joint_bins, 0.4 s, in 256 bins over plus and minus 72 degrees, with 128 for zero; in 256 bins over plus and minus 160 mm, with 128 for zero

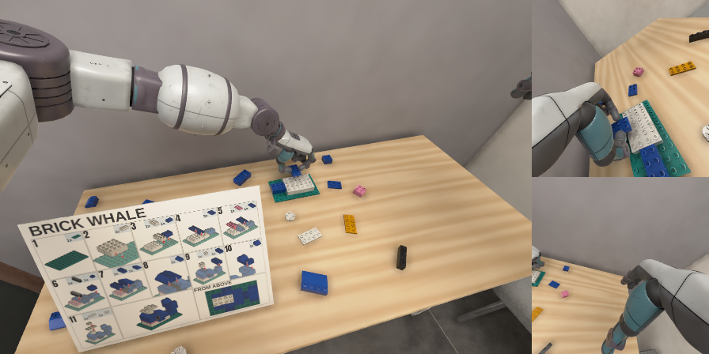R joints 90 69 -29 118 -109 95 -144, 655 -397 404, 0 0 -100, 100 0 0, 119, tips 21 -14 152, 30 130 154, 6 130 155. L joints 125 33 -118 91 98 -28 -8, 788 19 52, 1 0 -100, -48 88 0, 13, tips 24 -34 134, 26 -80 136, 9 -56 80. Torso joints 403. Base. Head 11 46. Camera 226 15 594, 68 13 -72, 19 -98 0

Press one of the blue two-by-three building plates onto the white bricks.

128 128 128 128 128 128 128 255 128 128 128 128 128 128 128 128 128 124 128 131 126 134 126 115 0 128 128 128 128 128 128 128 128 128 129 128 128 128 128 128
